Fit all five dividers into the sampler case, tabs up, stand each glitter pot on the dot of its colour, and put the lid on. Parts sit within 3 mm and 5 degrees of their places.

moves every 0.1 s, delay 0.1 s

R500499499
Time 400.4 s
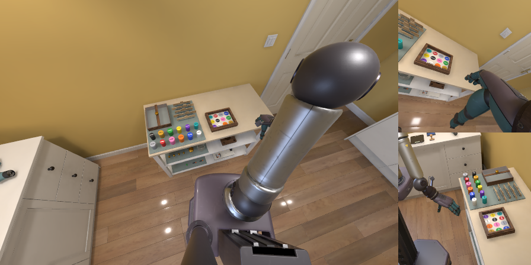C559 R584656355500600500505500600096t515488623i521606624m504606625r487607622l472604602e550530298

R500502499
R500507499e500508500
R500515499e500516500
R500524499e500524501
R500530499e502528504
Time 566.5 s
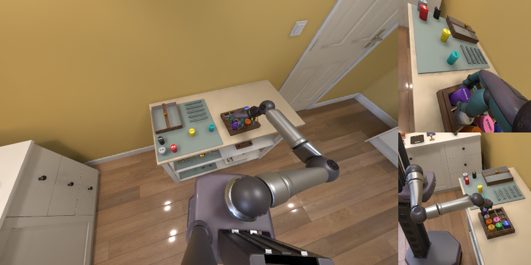C559 R559680379498600499413499548027t515525624i524568625m505568624r490543556l478542551e618627287

hold
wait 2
Rt501515496i498491498m501493498
Rt501500500i500499500m500499500
Rt500498500i500502500m500502500
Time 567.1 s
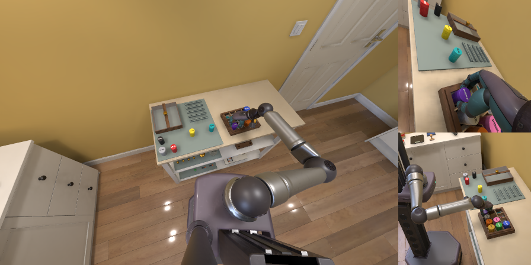C559 R559684379498600499413499548028t515525624i524568625m505568625r490543556l478542551e618629287

Rt500496500i500504500m499504500
Rt500494500i500507500m500507500r500499502l500499501
Rm500507500r500496504l501497503
Rt500497500i500503500m501503500r500499505l500499504
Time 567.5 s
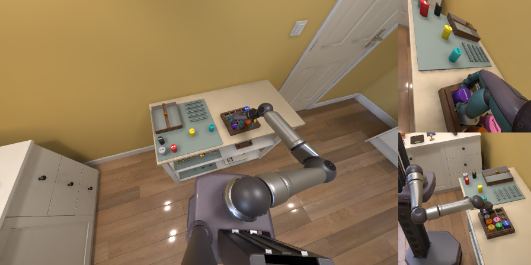C559 R559684379498600499413499548037t515520624i524573626m505573625r490543556l478542551e618629287

Rt501500500r500499503l500499503
R499493500t500501500r500501505l500501504
R499481500l501499504
R493469498t500497500i500503500m500503500l501499504e502484504
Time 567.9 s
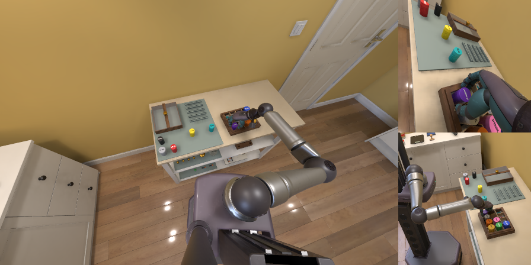C559 R559683379498600499413499548043t515518624i524576626m506576625r490541562l478540556e618629287

R481463495r500500502e502481505
R464468491e500481510
R447480488r500499501e497485516
R436491486500501500500e494490521
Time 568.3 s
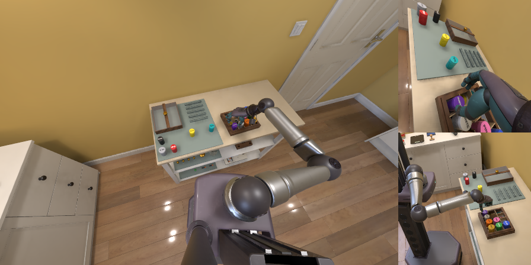C559 R553673378498600499413499548048t515515624i524578626m506579625r490541565l479539559e618623289

R430497484e490490528
R429499484e488491531
R428499483e484490536
R428499483501500500500e480490540
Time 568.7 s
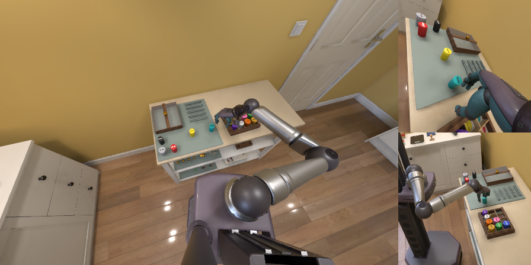C559 R532671373499600498413500549048t515515624i524579626m506579625r490540566l479539560e616619297

R428499483e475489544
R428499483501501500500e471491546
R429500484e465493548
R428499484e459497549
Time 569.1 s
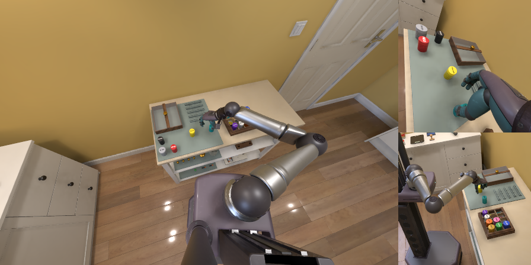C559 R508671368499600499413500549048t515515624i524579626m506579625r490540566l479539560e608616311

R428499484e453499549
R429499483e449499547
R429499484501501500500e444501545
R429499484e440500542
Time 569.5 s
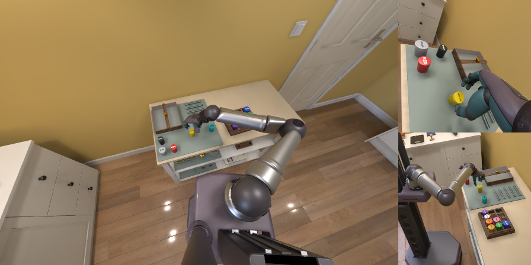C559 R484671363499600499413500550048t515515624i524579626m506579625r490540566l479539560e594615328

R429499484e436502538
R429499483e433503533
R430499483e431504528
R433500484501501500500e432503523
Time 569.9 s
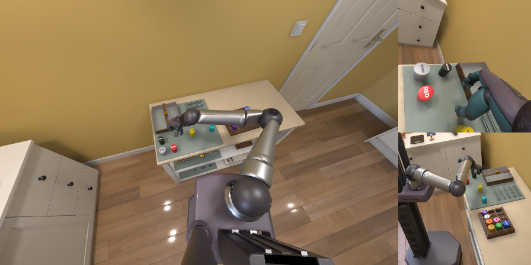C559 R460671358500600499414500551048t515515624i524579626m506579625r490540566l479539560e574615341

R440502485e437503517
R453505488e452503511
R472509493e469505505
R487512496e485509501
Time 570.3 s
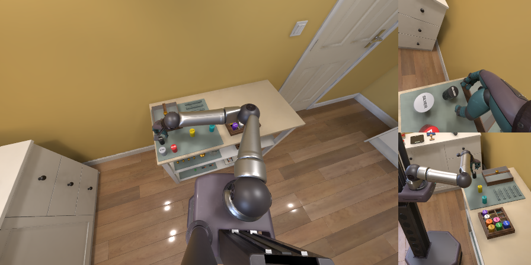C559 R439672354500600500414500551048t515515624i524579626m506579625r490540566l479539560e553615348

R496510498
R499507499
R501504499500500500500
hold
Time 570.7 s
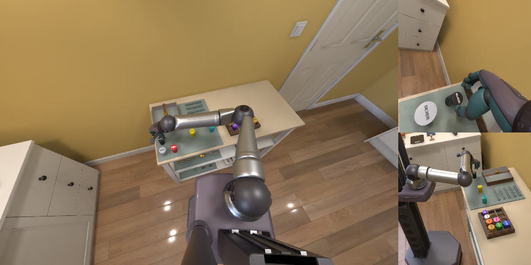C559 R435676353500600500414500551048t515515624i524579626m506579625r490540566l479539560e549619348

hold
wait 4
R502499499
hold
hold
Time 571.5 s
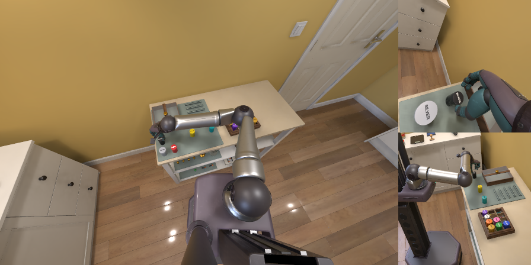C559 R435677353500600500414500551048t515515624i524579626m506579625r490540566l479539560e549619348

hold
hold
R502505498
R503511497t500505500i500495500m500496500
R503516497
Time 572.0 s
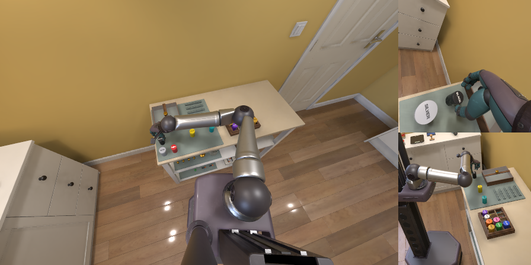C559 R436677353500600500414500551048t515515624i524579626m506579625r490540566l479539560e549619348

R502515498t500505500i500495500m500496500
R501510499t500504500i500494500m500496500
Rt500504500i500494500m500496500
Rt500504500i500494500m500496500
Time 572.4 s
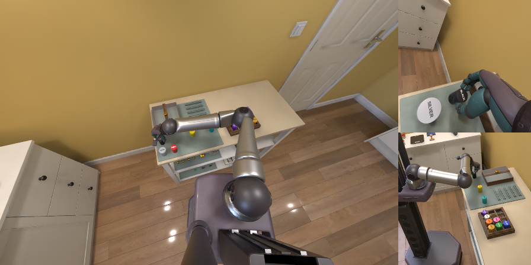C559 R436682353500600500414500551037t515521624i524572626m506574625r490540566l479539560e550621348

Rt500504500i500494500m500496500
Rt500499500i499499500m500496501
Rm500496500
Rm500495500
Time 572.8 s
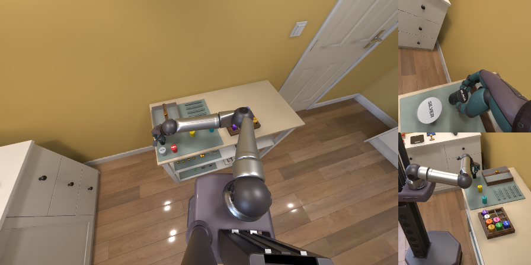C559 R436683353500600500414500551031t515522625i524568626m506569625r490540566l479539560e549622348

Rt501510499i500493499m500497499
R501493499t502526493i499486496m500491496r500500498l500501498
R501482499t503538486i498481494m500485493r500500497l501500497e501494501
R501467499t503532489i497483494m500487494l501500497e502485502
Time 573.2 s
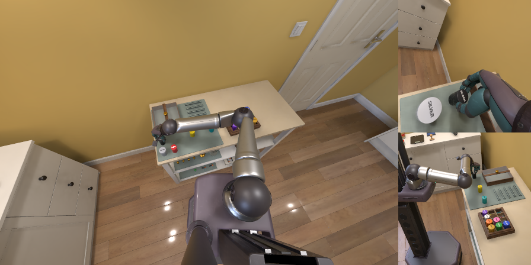C559 R436682353500600500414500551028t515523625i524567626m506566625r490540565l479539559e549621348

R503454500t503530490r500500497l501500497e503478502
R513451503r500500497e514475500
R531460509500499500500l500500498e533480495
R549474515t504531489m499488495r499500497l500500498e551488489
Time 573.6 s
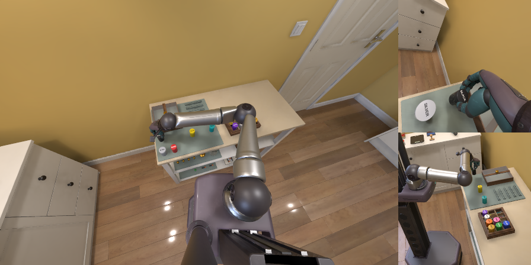C559 R437669353500600500414500551027t515524624i524566626m507566625r491540561l479539555e551615348

R560487519t504533488i498483494m499487494l500500498e561495483
R565495520t504531489m499488495r500501497l500501498e564499478
R566499520e562501474
R566500520500499500500l500501499e560503470
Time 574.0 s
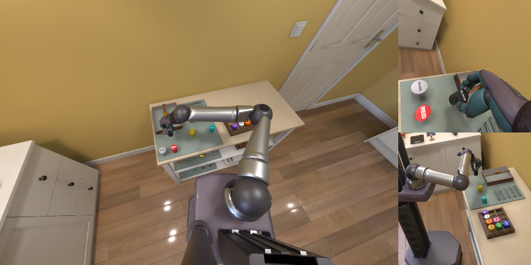C559 R455664359500600500414500551027t515524624i524566626m506566625r490540558l479540553e569613343

R566498520r499501499l500501499e556504467
R567499521e553505464
R567499520e550504462
R567499520r500502499l500501499e545505461
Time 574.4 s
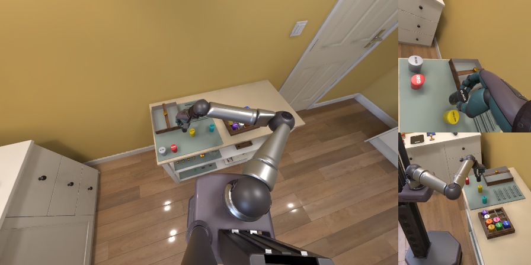C559 R477663366500600500413500550027t515524624i525566626m505566625r490542557l478541551e588613332

R566499521e539507462
R566499521e535508462
R566500521500499500500e531508463
R566500521e525510466
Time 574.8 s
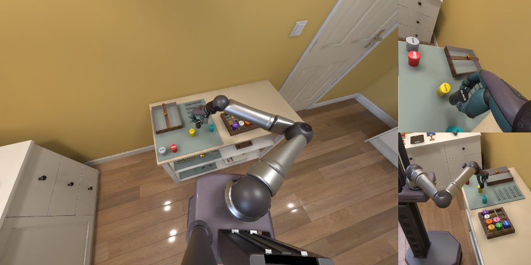C559 R499663373500600500413500550027t515524624i525566626m505566625r490543556l478542551e602615319

R566499521e521508469
R566499521e517509472
R566500520e515508474
R565499520499499499500e512508478
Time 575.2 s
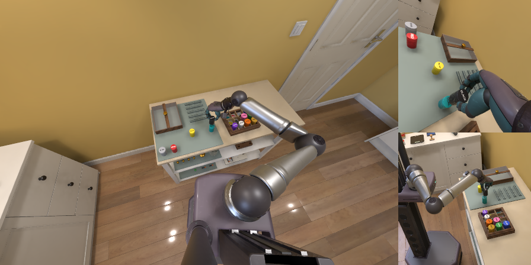C559 R521663380500600500413499549027t515524624i525566626m505566625r490543556l478542550e610618308

R565499520t505530489e508507484
R565499521e506506487
R566500521e505504489
R562499519e503503493
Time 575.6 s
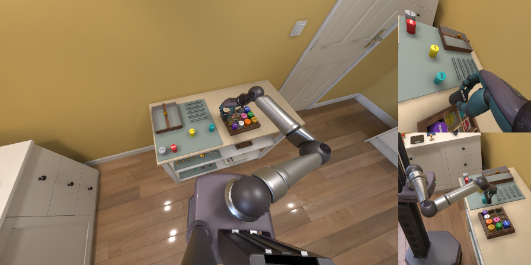C559 R543663387500600499413500549027t515524624i525567626m505566625r490543556l478542550e613621302

R555500517500500500500
R541501513
R526504508
R514506504
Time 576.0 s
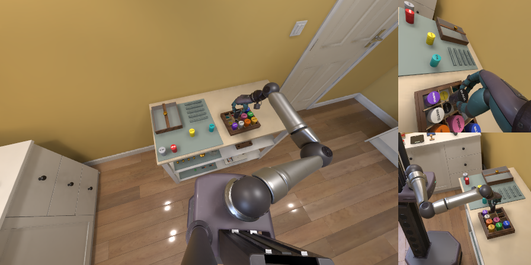C559 R562663394499600499413500549027t516525624i525567626m505566625r490543556l478542550e614622300

R505507501
R501505500
R499503499
R499501499i496481494
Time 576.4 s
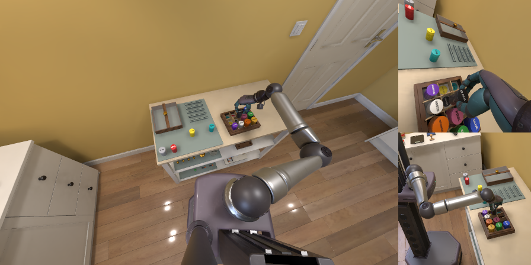C559 R566665395500600499413500548027t516525624i525567626m505566625r490543556l478542550e614622300

hold
hold
hold
hold
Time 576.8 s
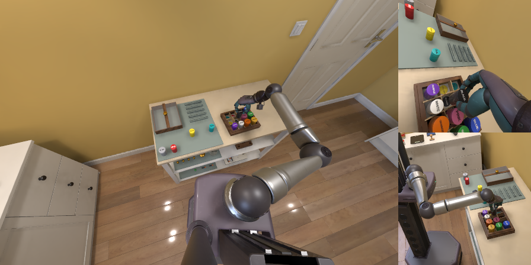C559 R566666395500600499413500548027t516525624i523567626m505566625r490543556l478542550e614622300

hold
R498499499
Rt502529490m501488496
hold
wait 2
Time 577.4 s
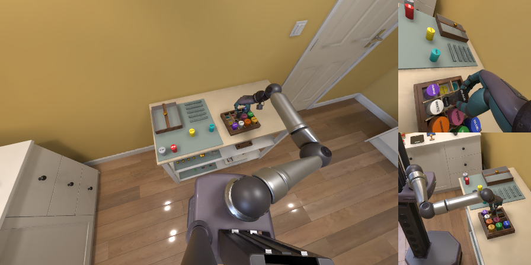C559 R566666395500600499413500549027t516525624i523567626m506566625r490543556l478542550e614622300

R499511499500500501500
R499523500499500502500e496516502
R499534500e495522501
R499537500e495522500
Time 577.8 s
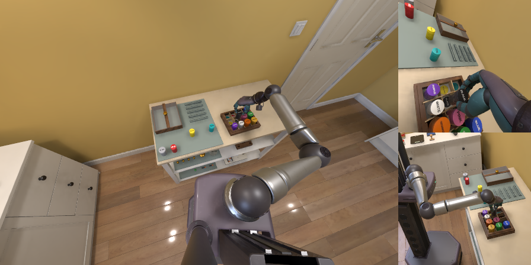C559 R566667395499600499413500548027t516525624i523567626m506566625r490543556l478542550e614624300

R500532499e496518499
R500524498
R500514499t501529490m500488495
hold
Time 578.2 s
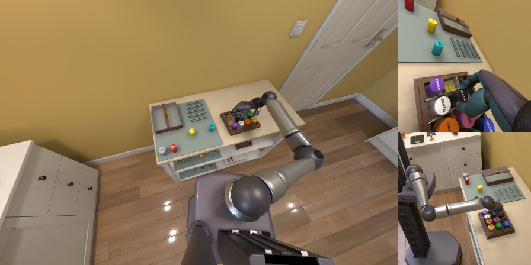C559 R566680395498600498413499548027t516525624i523567626m506566625r490543556l478542550e612631300

hold
Rt502531489i498480493m500487495
Rt503535486i498478492m499485494
Rt503539484i497476491m499483493
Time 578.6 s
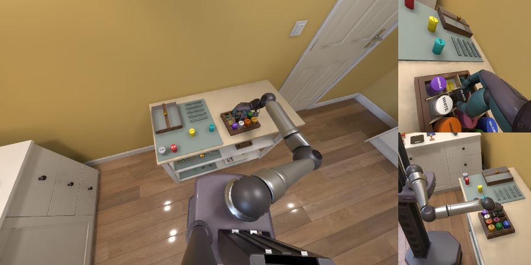C559 R566681395498600498413499548027t515525624i523567626m506566625r490543556l478542550e612631300

Rt501521494i498488497m500491497
Rt501500500i499500500m501500500
Rt501498500i499503500m501502500
Rt500496500i499504500m500504500
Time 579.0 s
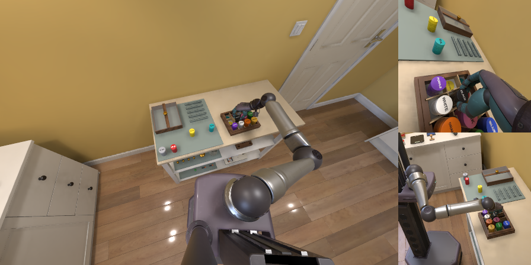C559 R566681395498600498413499549028t515524624i524567626m506567625r490543556l478542550e612631300

Rt500493500i500508500m500508500r500499502l500499501
Ri500508500m500508500r500496504l501498505
R499500499t500498500i500508499m500505500r500499505l500499504
Rt500501500i500501499m500501500r500499503l500500504
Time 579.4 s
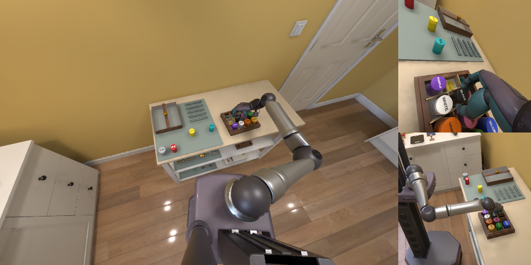C559 R566682395498600498413499548043t515517624i523575626m507574625r490542558l478541552e612631300

R499493499t500495500i500505500m500506500r500501504l501499504
R499481499
R492471495r500500503l501499503
R477469488r500500502e505485497
